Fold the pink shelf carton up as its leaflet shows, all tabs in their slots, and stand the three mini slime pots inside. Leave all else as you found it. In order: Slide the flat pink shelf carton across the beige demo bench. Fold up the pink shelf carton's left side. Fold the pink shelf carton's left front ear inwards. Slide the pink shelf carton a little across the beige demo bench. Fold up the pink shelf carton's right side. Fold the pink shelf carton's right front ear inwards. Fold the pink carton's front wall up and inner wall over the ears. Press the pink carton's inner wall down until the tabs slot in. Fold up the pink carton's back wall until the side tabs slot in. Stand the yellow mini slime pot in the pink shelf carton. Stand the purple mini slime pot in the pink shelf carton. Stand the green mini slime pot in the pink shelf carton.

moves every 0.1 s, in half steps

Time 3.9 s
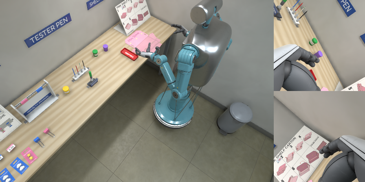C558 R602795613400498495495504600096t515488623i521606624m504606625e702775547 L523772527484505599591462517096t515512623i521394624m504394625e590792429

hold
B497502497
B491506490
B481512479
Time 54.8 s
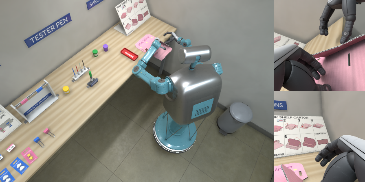C558 R586818606416552514489458590061t514502624i521578626m504578626e667842529 L562824585503596528489529405022t515472625i521435625m504434625e517814495

R536518518485508508500t498501500
R531516511482508497500t499504500
R523512508485508494500t500506500 Lt502512501
R515508506t502510500
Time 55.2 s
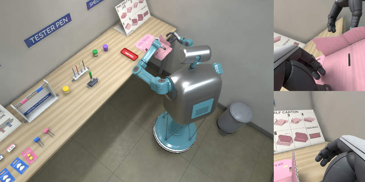C558 R592821608417554513494468594056t513507624i521578626m504578626e669843529 L562824585503596528489529405022t515472624i521435625m504434625e517814495

R508504503496502497500t502509500
hold
Rt501503500
hold
Rt501498500i500503500m500503500
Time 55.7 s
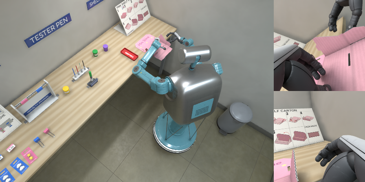C558 R593821608417555513494469595049t515514624i521578626m504578626e669843529 L562824585503596528489529405022t515472624i521435625m504434625e517814494

R506504499493502503500t501492500i500509500m500509500
R514506498487504504500t500489500i500511500m500511500
R521508495483506503500
R524510492483506503500
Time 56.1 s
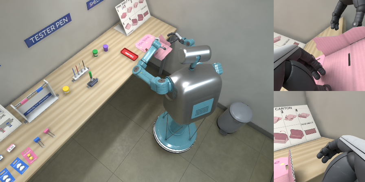C558 R596822607416554511498477597070t515504624i521589626m504589626e670843528 L562824585503596528489529405022t515472624i521435625m504434625e517814494

R517510484485504504500 Lt501511502
R508508477491502503500
R497504471
R487504469
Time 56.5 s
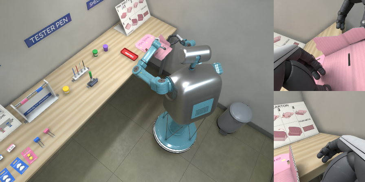C558 R597823602416553509500482598071t515504624i521590626m504590626e671846525 L562824585503596528489529405022t515472624i521435625m504434625e517814494

R478502472
R471502477t501499500 Lt501510502
R466500482e492500501
R463500488e498494510
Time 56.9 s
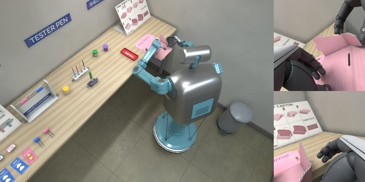C558 R591823597416553509499482598071t515503624i521590626m504590626e668847523 L562824585503596528489528405022t515471624i521435625m504434625e517814495

R466500499e494492513
R465502506e491488517
R465504515e495484521
R468504521e490484523
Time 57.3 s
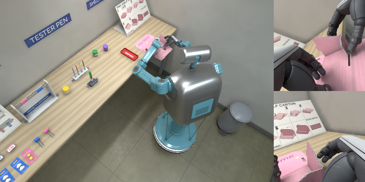C558 R584823599416553509499482598071t515503624i521590626m504590626e667845526 L562824585503596528489529405022t515471624i521435625m504434625e517814495

R473506528e485486518 Lt502510502
R479508531t501500501
R487506530
R492506527
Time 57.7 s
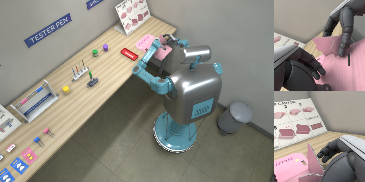C558 R580824604416553509499482598072t516502625i521590626m504590626e664842530 L562824585503596528489529405022t515471624i521435625m504434625e517814495

R494502523t500501500
R497502516
R499496506t500502500
R501490496
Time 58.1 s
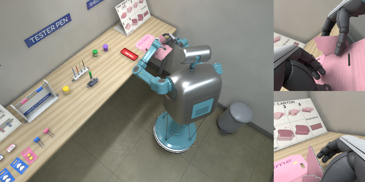C558 R580823606416553509499482598072t516503625i521590626m504590626e663840532 L562824585503596528489528405022t515471624i521435625m504434625e517814495

R502480488
R505468485 L500516500
R508452487 L500504500
R509442491t499500500 L500490500
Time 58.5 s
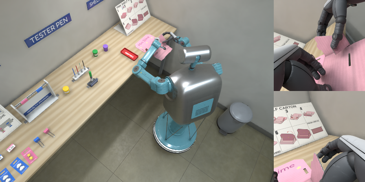C558 R581815604416553509499482598071t516503625i521590626m504590626e663839533 L562824585503596528489528405024t516474625i521435625m504434625e517814495

R507440495 L502472500t501510501
R505444497t500501500i500499500m500499500 L502458500t500504500
R502466498t500505500i500496500m500498500 L500468498t499494499
Rt500499500i500499500m500500499 L500488500t498491499
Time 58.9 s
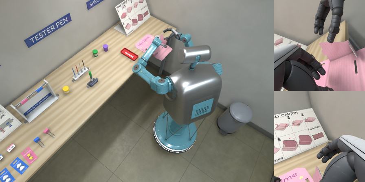C558 R582806603416553509499482598067t515506625i521588626m504589626e662835537 L562818585503596528489528405028t516477625i521435625m504434625e518811496

Rt500499500i500502500m500501500
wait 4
R500502500
hold
hold
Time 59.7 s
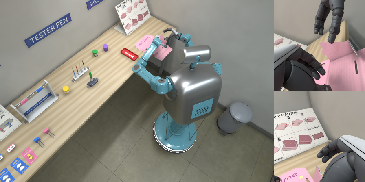C558 R582806603416553509499482598071t515504625i521590626m504590626e662835537 L562818585503596528489528405023t515472625i521435625m504434625e518810497

hold
R512506486499504504500t500503500i500495500m500494500 L503494505498506500500t500505499i500494500m500495500
R529512468499508508500t500509500i500490500m500489500 L509486509498516500500t500511499i500488500m500489500
R547518449500510514500t500510500i500489500m500488500 L514476514500526500500i500489500m500489500
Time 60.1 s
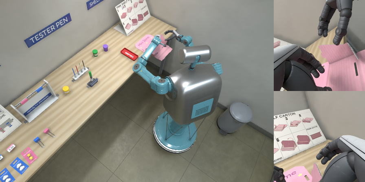C558 R586808599414550512504482598058t515509625i521583626m504582626e664838533 L563816586505596526482527405037t515479624i521427625m504427625e518809497

R559524435499512518500t500509500i500495500m500495500 L517470521502532500500t500507500
R566530432499514518500t500502500i500495500m500496500 L523470532502532500500
R569536436499512516500t500502500e557552410 L531474546500528500500
R571546451500508510500t500498500i500499500m500499500e568540416 L537480561500522500500
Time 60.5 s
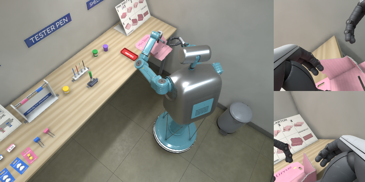C558 R599814586410539520515484598047t515514625i521577626m504577626e673851517 L569810594511596525462527412046t515484624i521423625m504422625e523803502

R568556466501504506500t500506499i500496499m500497499 L541486571500514498500
R554564476t500502500i500499500m500499500 L536492567500508498500
R538564480t500505499i500497499m500498499 L528494551502506500500e555450525
R521552485t499500500i500501500m500501500 L516496529e528462513
